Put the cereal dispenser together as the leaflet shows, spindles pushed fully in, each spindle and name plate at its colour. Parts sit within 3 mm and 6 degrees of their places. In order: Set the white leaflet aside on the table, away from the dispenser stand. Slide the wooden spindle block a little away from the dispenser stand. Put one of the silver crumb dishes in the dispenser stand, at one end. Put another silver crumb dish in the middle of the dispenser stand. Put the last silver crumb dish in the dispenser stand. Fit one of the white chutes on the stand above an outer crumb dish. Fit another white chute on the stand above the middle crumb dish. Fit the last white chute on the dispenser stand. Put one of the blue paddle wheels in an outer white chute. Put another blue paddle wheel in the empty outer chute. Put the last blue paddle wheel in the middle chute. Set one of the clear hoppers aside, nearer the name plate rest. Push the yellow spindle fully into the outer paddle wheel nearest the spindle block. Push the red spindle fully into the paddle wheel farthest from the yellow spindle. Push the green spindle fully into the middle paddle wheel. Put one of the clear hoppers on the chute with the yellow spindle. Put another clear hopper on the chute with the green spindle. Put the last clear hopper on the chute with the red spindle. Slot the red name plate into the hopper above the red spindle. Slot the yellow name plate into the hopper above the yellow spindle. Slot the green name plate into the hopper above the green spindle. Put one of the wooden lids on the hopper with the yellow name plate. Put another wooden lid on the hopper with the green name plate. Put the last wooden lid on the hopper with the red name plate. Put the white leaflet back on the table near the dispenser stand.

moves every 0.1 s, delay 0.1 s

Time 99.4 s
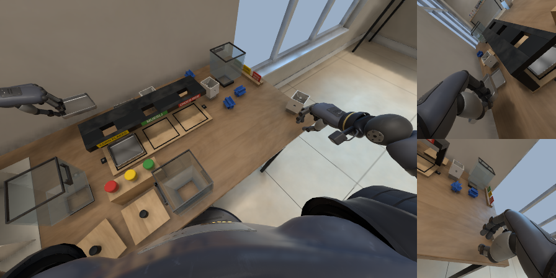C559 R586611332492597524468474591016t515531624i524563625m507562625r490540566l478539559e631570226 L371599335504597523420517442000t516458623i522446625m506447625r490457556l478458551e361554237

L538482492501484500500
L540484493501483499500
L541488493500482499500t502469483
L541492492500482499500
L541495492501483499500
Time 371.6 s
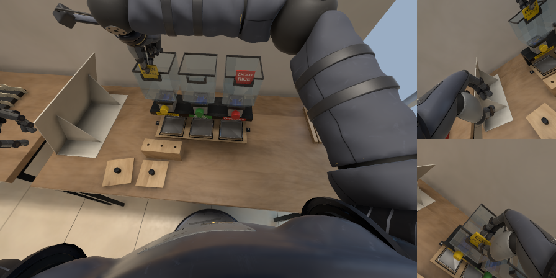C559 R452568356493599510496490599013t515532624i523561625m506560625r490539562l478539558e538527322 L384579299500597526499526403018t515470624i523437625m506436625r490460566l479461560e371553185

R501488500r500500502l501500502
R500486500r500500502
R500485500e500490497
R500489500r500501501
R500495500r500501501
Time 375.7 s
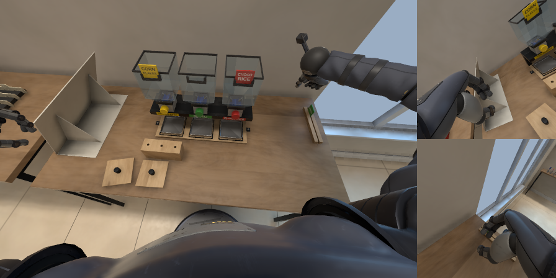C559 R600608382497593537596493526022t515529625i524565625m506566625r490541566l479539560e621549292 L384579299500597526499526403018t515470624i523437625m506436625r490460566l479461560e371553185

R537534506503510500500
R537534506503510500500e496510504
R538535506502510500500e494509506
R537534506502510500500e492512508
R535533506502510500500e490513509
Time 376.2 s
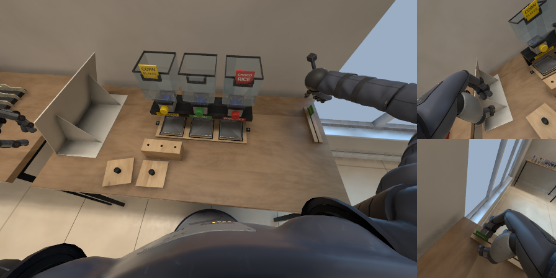C559 R622628386504591540600493507022t515529625i524565625m506566625r490541566l479539560e619555293 L384579299500597526499526403018t515470624i523437625m506436625r490460566l479461560e371553185

R531529505502509500500
R526523505502507500500
R520518503502505500500
R514512502501504500500
R507507501
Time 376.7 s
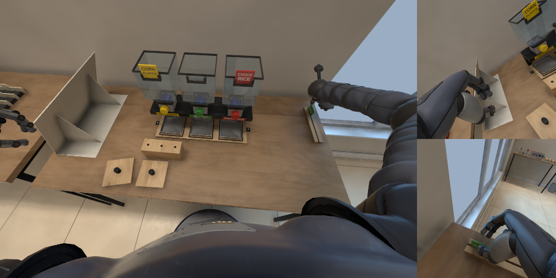C559 R637642388509590543600494492022t515529625i524565625m506566625r490541566l479539560e613563299 L384579299500597526499526403018t515470624i523437625m506436625r490460566l479461560e370553185

hold
R500500500
hold
hold
R500504500
R499509501
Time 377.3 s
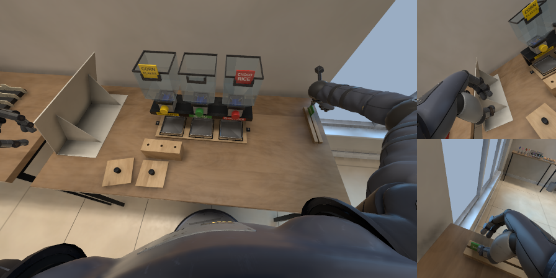C559 R638642388509590542599494492022t515529625i524565625m506566625r490541566l479539560e612564299 L384579299500597526499526403018t515470624i523437625m506436625r490460566l479461560e371553185

R499512501
R500513500500501500500
R500513500
R500512500
R500509499
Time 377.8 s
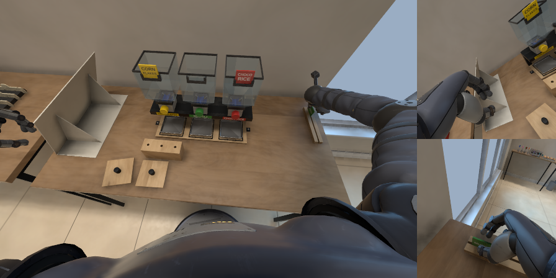C559 R638649389510590542599494491022t515529625i524565625m506566625r490541566l479539560e609567301 L384579299500597526499526403018t515470624i523437625m506436625r490460566l479461560e371553185

R500506500
R500503500
R500501500
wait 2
Rt500506500i500497500m500496500
Ri500496500m500495500
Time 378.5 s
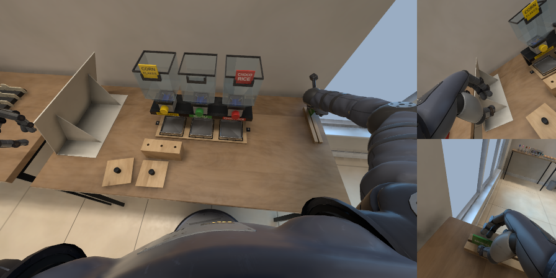C559 R638652389510590542599494491022t515529625i524565625m506566625r490541566l479539560e608569301 L384579299500597526499526403018t515470624i523437625m506436625r490460566l479461560e371553185

Rt500506500i500496500
Rt500505500i500496500m500495500
Rt500505500i500496500m500495500
Rt500505500i500495500m500495500
Rt500505500i500495500m500495500
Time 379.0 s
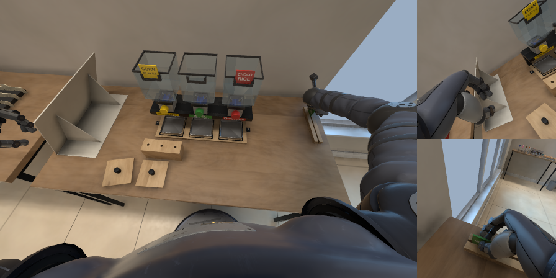C559 R638652389510590542599494491004t515538625i524558625m506557625r490541566l479539560e608569301 L384579299500597526499526403018t515470624i523437625m506436625r490460566l479461560e371553185

Rt500505500i500495500m500495500
Rt500501500i500495500m500497500
Rt501516494i498494498m499494497r500500499l500500499
Rt504531485i497488494m499488492r500500497l500500497
Rt506541475i496483490m498482488l501500497
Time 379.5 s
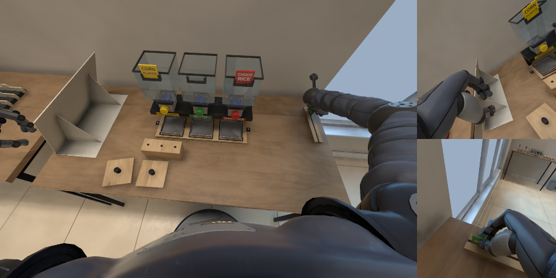C559 R638651389510590542599494491000t515540625i524555626m506554626r490541565l479539559e608569301 L384579299500597526499526403018t515470624i523437625m506436625r490460566l479461560e371553185

Rt506539477i496482490r500500497
R500495500t505538478i494481491m498481489r499500497l501501497
R500490500
R499482499i492483492r500500497
R497474499500499500500t505539477r500501497l500500498e512481493
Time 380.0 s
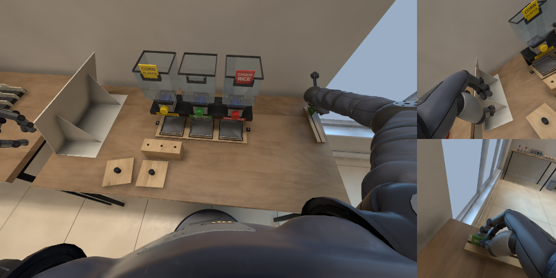C559 R638649389510590542599494491000t515541624i528553624m505555625r490540561l479540555e609568301 L384579299500597526499526403018t515470624i523437625m506436625r490460566l479461560e371553185

R489466497501496500500
R479463494500493500500t507539477m499480488r500501497l500500498
R471463492500491500500
R466464491500489500500
R464465491500489500500t507539477i491484492r499501499l500501499
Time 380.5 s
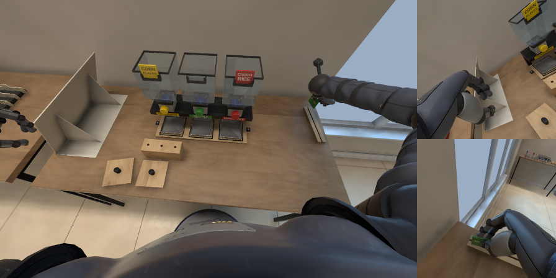C559 R625628385504590544600493505000t515541624i528552624m507555625r490541557l479540552e620556292 L384579299500597526499526403018t515470624i523437625m506436625r490460566l479461560e370553185

R464465491500489500500
R464464491499489500500
R465464491499489500500e507486491
R465464491500489501500t508539477i494482491r500501499l500501499
R465465491500489501500
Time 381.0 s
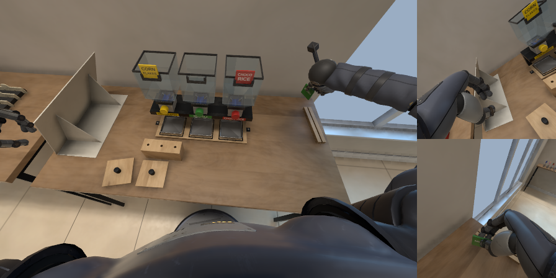C559 R605608380495590544597493525000t515542624i525554625m507555625r490542556l478541551e625549286 L384579299500597526499526403018t515470624i523437625m506436625r490460566l479461560e371553185

R465465491500489500500
R464464491500488500500
R464464491499489500500
R465464491499489500500
R465464492500489500500
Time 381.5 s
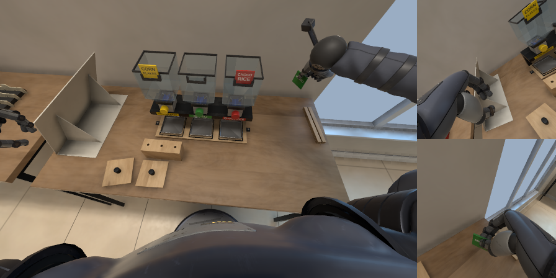C559 R587590375487590541590493543000t516542624i521555625m507553625r490543556l478542551e625546285 L384579299500597526499526403018t515470624i523437625m506436625r490460566l479461560e370553185

R464465492500489500500e496488506
R464465491500489500500e495485507
R465464491500489501500
R464464491500489501500
R464465491500488500500
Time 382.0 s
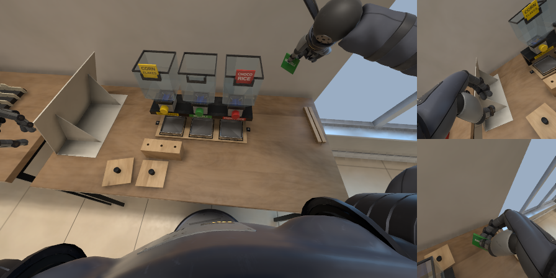C559 R567570370478590538579493561000t516542624i521555625m507553625r490543556l478542551e623540288 L384578299500597526499526403018t515470624i523437625m506436625r490460566l479461560e371553185

R462468491500488500500
R459473490499487500500
R455481489499486500500
R452489489500485500500e484488516
R451492488500485500500t506539477m498482489
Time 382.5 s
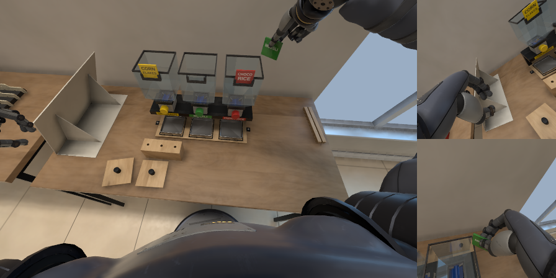C559 R544556364470590531561493579000t516542624i521555625m507553625r490543556l478542551e616533296 L384578299500597526499526403018t515470624i523437625m506436625r490460566l479461560e371553185

R452493487500485500500
R452494488500485500500
R451494489500484501500e478491516
R451498489500485501500
R451503488500485500500
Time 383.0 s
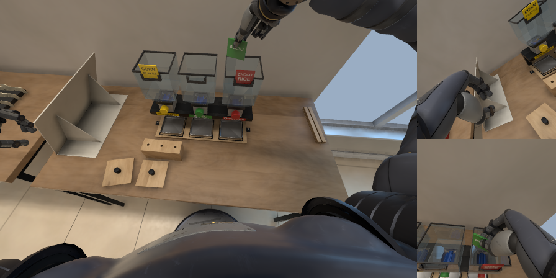C559 R513552356462590520534493594000t515542624i521555625m505553625r490543556l478542551e601527308 L384579299500597526499526403018t515470624i523437625m506436625r490460566l479461560e371553185

R453508488500485500500t505538478
R458512490500487500500e476502515
R466515493500489501500e481503511
R474516496500492501500
R485514499500495500500
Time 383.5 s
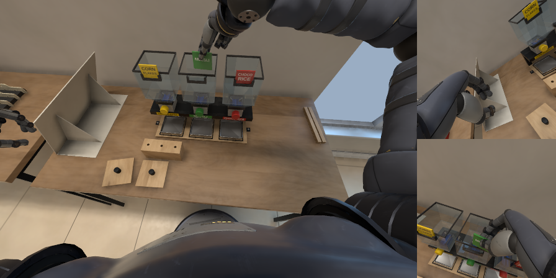C559 R492559351459590511511493599000t515542624i521555625m505553625r490543556l478542551e589529315 L384579299500597526499526403018t515470624i523437625m506436625r490460566l479461560e371553185

R493511501500497500500
R497507501
hold
hold
hold
Rt504538478m500483490l502497503
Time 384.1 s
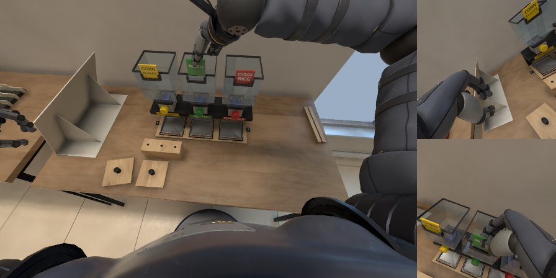C559 R490562351458590510509493599000t515542624i521555625m505553625r490543556l478542551e588531316 L384579299500597526499526403018t515470624i523437625m506436625r490460566l479461560e371553185

hold
hold
Rl501499502
Rt505538478
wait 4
R500500499503499498500
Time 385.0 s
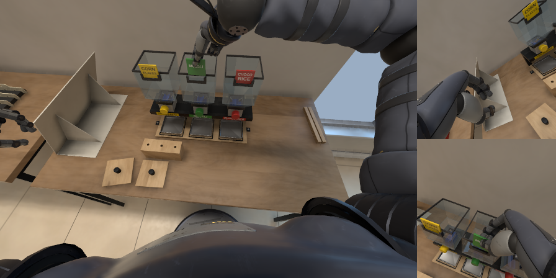C559 R490562351458590510509493599000t515542624i521555625m505553625r490543556l479538554e588531316 L384579299500597526499526403018t515470624i523437625m506436625r490460566l479461560e371553185

R500501498507498495500
R500501498508498493500
R499501498507499493500
R498503498504499494500
R499505499502500496500
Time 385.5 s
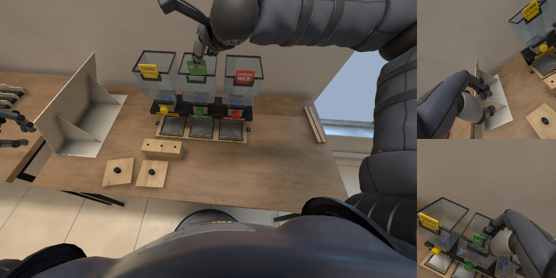C559 R490563351467593519505482598000t515542624i521555625m505553625r490543556l479538554e586529317 L384579299500597526499526403018t515470624i523437625m506436625r490460566l479461560e371553185

R500504503501500498500
R499503505
R496502505499500500500
R494502503
R497502502499500504500
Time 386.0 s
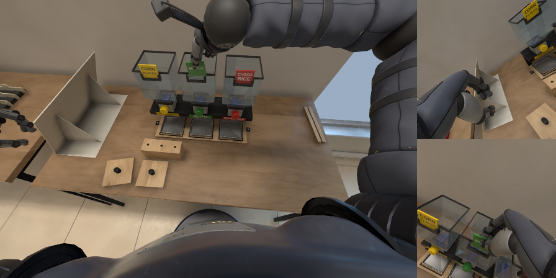C559 R488565353470593519504481598000t515542624i521555625m505553625r490543556l479538554e584529318 L384579299500597526499526403018t515470624i523437625m506436625r490460566l479461560e370553185

R502502501498500508500
R506502501498500508500e516506495
R506504500499500507500
R503505500498500504500
R501506500498500502500
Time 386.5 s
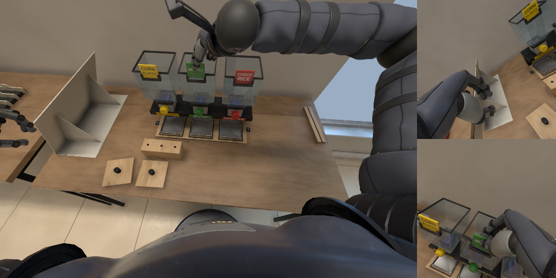C559 R489567353459590516506485599000t515542624i521555625m505553625r490543556l479538554e589533317 L384579299500597526499526403018t515470624i523437625m506436625r490460566l479461560e370553185

R501507500
R502508499
hold
hold
R500501500
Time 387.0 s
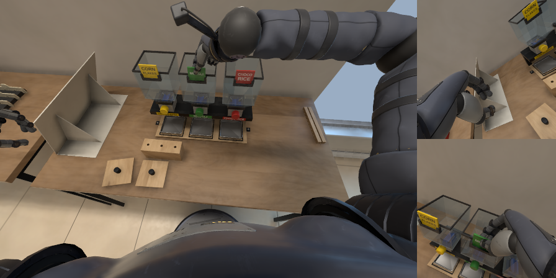C559 R490569352458589515506486599000t515542624i521555625m505553625r490543556l479538554e590535317 L384579299500597526499526403018t515470624i523437625m506436625r490460566l479461560e371553185

hold
Rt503530485i499485493m500487492
Rt501511496i500495498m500495498
Rt500499500i500501500m500501500
Rt500498500i499502500m501502500
Rt500497500i499503500m500503500
Rt500496500i499504500m500504500
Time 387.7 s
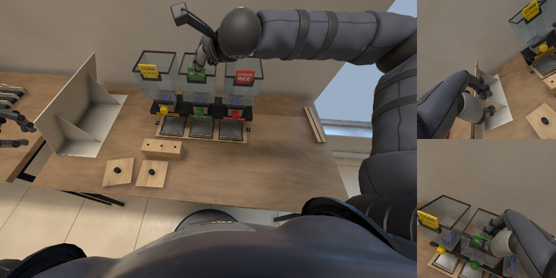C559 R490569352458589515506486599002t515540625i521557625m504555625r490543556l479538554e590535317 L384579299500597526499526403018t515470624i523437625m506436625r490460566l479461560e371553185

Rt500492500i501506500m501506500r500498503l500500502
R500499500t500494500i502503500m501504500r500498506
Ri502501500m501502500r500499504l500501504
Ri502499500m501500500r500500503
Rm501500500r500500502l500501503
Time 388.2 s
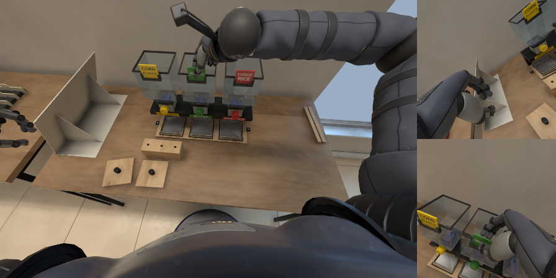C559 R490570352458590515506486599014t515532624i522562625m505561625r490541561l479538556e590535317 L384579299500597526499526403018t515470624i523437625m506436625r490460566l479461560e371553185

R500497500
R500493500r500500502
R500489500r500500502
R500486500r500500502
R500486500r500500502
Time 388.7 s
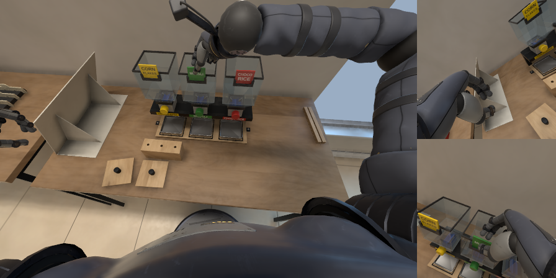C559 R490567352458589515506486599014t515532624i524561625m506561625r490541564l478539559e590534316 L384579299500597526499526403018t515470624i523437625m506436625r490460566l479461560e371553185

R500487500
R500492499r500499501
Rr500499501
hold
hold
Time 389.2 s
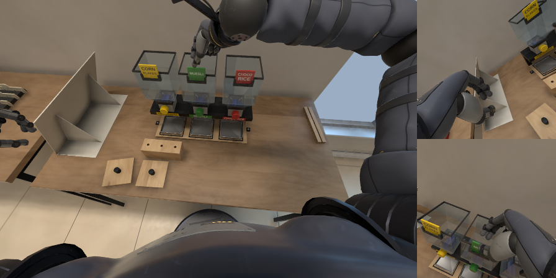C559 R490562352458589515506486599014t515532624i524561625m506561625r490540566l479539559e589531316 L384579299500597526499526403018t515470624i523437625m506436625r490460566l479461560e371553185

hold
L500501500t500502500i501498500m501498500
L501506501499501500500t500509500i501491500m501491500
L503512501
L505520502498503500500
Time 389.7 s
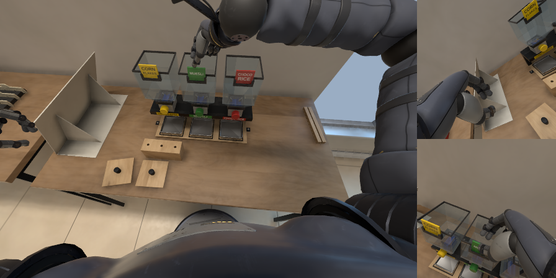C559 R490562352458589515506486599014t515532624i524561625m506561625r490540566l479539559e589531316 L384580299500597525498525403023t515472624i524434625m506434625r490460566l479461560e370553185

L507528503497505500500
L509537504496506500500
L510542505495507501500
L511545505495507501500
L511545505495507501500e491497519
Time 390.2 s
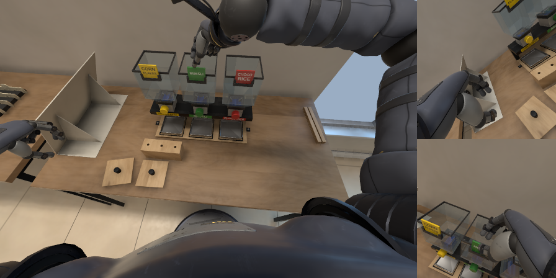C559 R490562352458589515506486599014t515532624i524561625m506561625r490540566l479539559e589531316 L388597300502598519489519402036t515479624i524428625m507427625r490460566l479461560e368550190

L511545504495507501500e491499523
L511545504496507501500e491498527
L512545505496507501500e491499531
L511545505495507501500
L511544504495507501500
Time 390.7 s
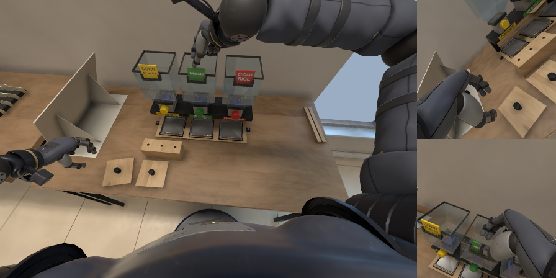C559 R490562352458589515506486599014t515532624i524561625m506561625r490540566l479539559e589531316 L394622303502600509476510404036t515479624i524428625m507427625r490460566l479461560e363549204

L510541504496507501500
L509534503497506502500
L507527502497504502500
L505520502498503501500
L503513502499502500500
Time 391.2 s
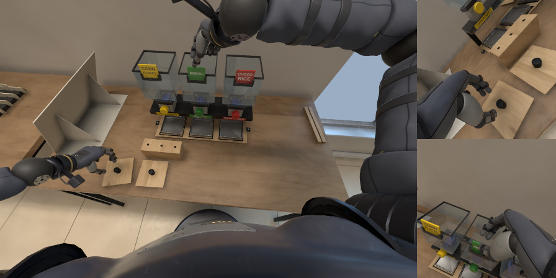C559 R490561352458589515506486599014t515532624i524561625m506561625r490540566l479539559e589531316 L400644304500600501464501407036t515479624i524428625m507427625r490460566l479461560e360551224

hold
L500501500
hold
hold
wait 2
L500504500
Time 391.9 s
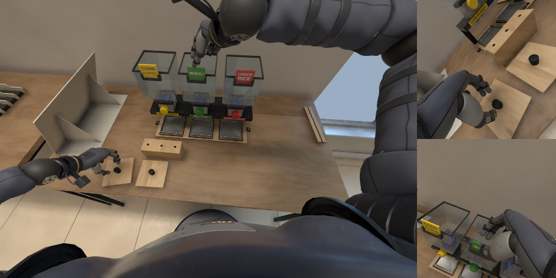C559 R490561352458589515506486599014t515532624i524561625m506561625r490540566l479539559e589531316 L400647305500600500463500407036t515479624i524428625m507427625r490460566l479461560e360552225

L501509500
L501512500e500500511
L500513500500501501500e501502511
L500513501
L500514499
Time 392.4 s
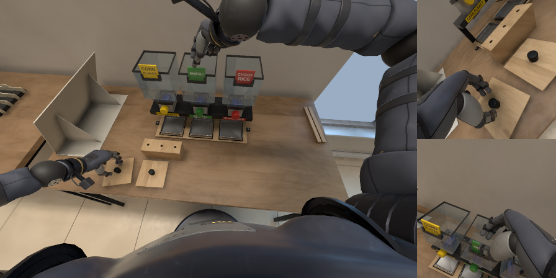C559 R490562352458589515506486599014t515532624i524561625m506561625r490540566l479539559e589531316 L400652305500600500462500408036t515479624i524428625m507427625r490460566l479461560e360553229

L500510500
L500506500
L500503500
hold
hold
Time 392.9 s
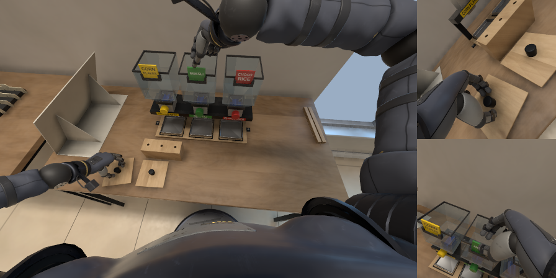C559 R490562352458589515506486599014t515532624i524561625m506561625r490540566l479539559e589531316 L400657305499600500462500408036t515479624i524428625m507427625r490460566l479461560e361555231

hold
Lt500495500i500504500m500504500
hold
Lt500495500m500504500
Lt500496500i500504500m500504500
Lt500496500m500504500
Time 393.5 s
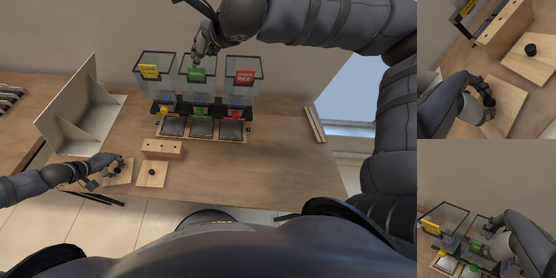C559 R490562352458589515506486599014t515532624i524561625m506561625r490540566l479539559e589531316 L400657305499600500462500408026t515473624i524432625m507432625r490460566l479461560e361555231

Li500503500m500504500
Lt500496500i499504500m500504500
Lt500501500m500504500
Li500504500m500504500
Lt500498499i500499500m499500500
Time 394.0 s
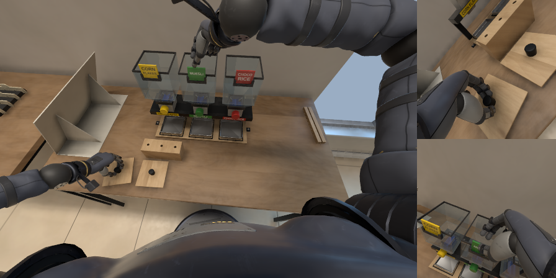C559 R490562352458589515506486599014t515532624i524561625m506561625r490540566l479539559e589531316 L400657305499600500462500408019t515471624i523437625m507437625r490460566l479461560e361555231

Lt500492498i500501499m499501499r500500499l500500499
Lt501487497i499503499m499503498r500500497l501500497
L500497500t501487497i499505499m500506498
L501493501t501489498m500506498r500500497
L502487502i499506498r500500497l501499497
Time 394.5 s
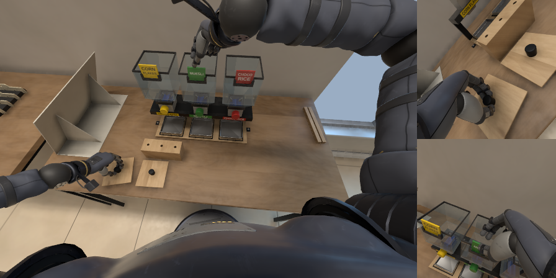C559 R490562352458589515506486599014t515532624i524561625m506561625r490540566l479539559e589531316 L400656305499600500462500408016t515468624i524437625m506437625r490460563l479461557e361555231

L504479504m500506497
L506470507i499506498r500500497
L509463511500501500500t501489497m500506498r500500497l500500498
L511458514
L513455515499502500500r499499497l500500498
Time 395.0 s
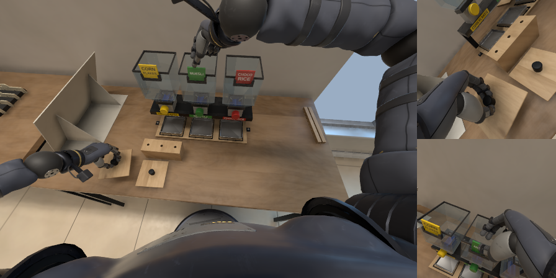C559 R490562352458589515506486599014t515532624i524561625m506561625r490540566l479539559e589531316 L403641309499600500461500408016t515469624i523437625m506438625r491460559l479460554e360551228

L513453516
L512453516500501499500
L512454515500502499500r500499499l500499499e500490507
Re500499500 L513454515500502500500e501488511
L513454516
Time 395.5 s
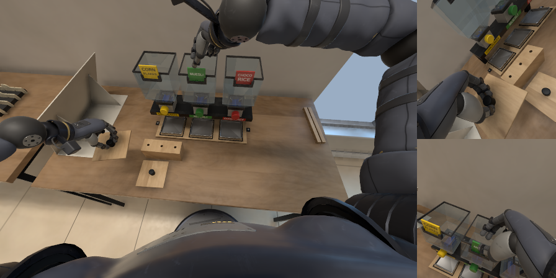C559 R490562352458589515506486599014t515532624i524561625m506561625r490540566l479539559e589532316 L410616317500600500458500409016t515469624i523437625m506438625r490459557l479460552e360548229

L512454516500501500500t500489497r500498499l500499499
L512453516500502500500
L512454516
L513454515500501500500e505483520
L513454516500502500500e506480520
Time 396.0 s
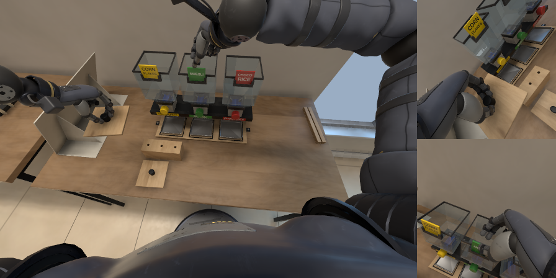C559 R490562352458589515506486599014t515532624i524561625m506561625r490540566l479539559e589531316 L417590326500600500456500410016t515469624i523438625m506438625r490457556l478458551e361541237

L512453516e507480520
L512453515500501500500e509480521
L513454516500502500500e510479521
L514456517e512479522
L518462522500502500500e515480527
